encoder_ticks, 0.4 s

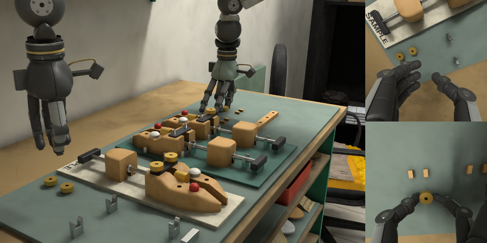R joints 94 37 -123 76 -61 10 41, 600 -309 929, 0 0 -100, 0 100 0, 23, tips 0 -21 145, 23 102 129, 0 19 147, -23 102 129. L joints 105 44 -118 81 -74 13 98, 596 350 1039, 0 0 -100, -88 47 0, 20, tips 0 19 145, 23 -18 147, 0 -18 147, -23 -18 147. Torso joints 850. Base. Camera 52 790 1320, 51 -79 -34, -84 -54 1
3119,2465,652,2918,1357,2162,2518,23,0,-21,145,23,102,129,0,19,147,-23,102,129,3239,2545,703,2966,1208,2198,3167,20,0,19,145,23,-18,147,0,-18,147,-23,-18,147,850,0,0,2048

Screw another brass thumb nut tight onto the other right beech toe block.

3122,2465,652,2920,1355,2163,2513,6,0,-11,141,23,96,134,0,4,141,-23,96,134,3239,2545,703,2966,1208,2198,3167,19,0,19,145,23,-18,147,0,-17,147,-23,-18,147,850,0,0,2048
